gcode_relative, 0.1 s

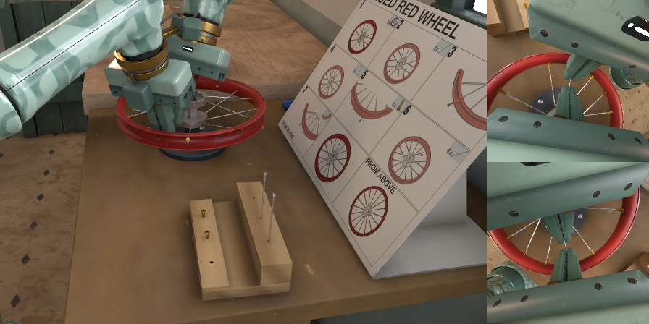R 537 132 75, 4 34 -94, 99 -11 0, 3. L 541 168 79, -16 -39 -91, -99 7 14, 0. Base. Camera 806 -490 406, -19 84 -50, 97 24 3

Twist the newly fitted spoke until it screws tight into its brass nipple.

T1 G91 G1 X0.0 Y0.0 Z0.0 A0.0 B0.0 C0.0 S0.0
T2 G91 G1 X0.3 Y0.0 Z-0.3 A-0.6 B-5.6 C-1.2 S0.3
